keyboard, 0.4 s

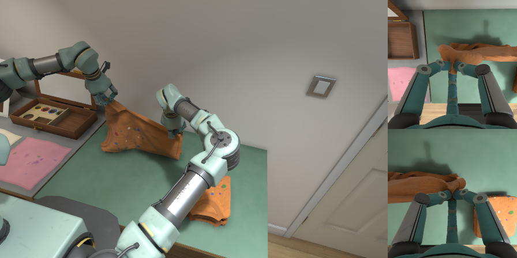R -23 624 731, 9 93 35, 72 18 -67, 3, tips 0 -10 144, 8 4 143, -8 4 144. L -314 534 798, 9 93 35, 96 -18 23, 4, tips 0 10 144, 9 -5 144, -8 -5 144. Base. Camera 819, 6 63 77, 100 -10 0

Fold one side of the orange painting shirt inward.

R> d11 r43 w33 i6 l2 x3 index -1 -1 0 middle 1 0 -1 L> d9 r44 w37 i6 l1 x4
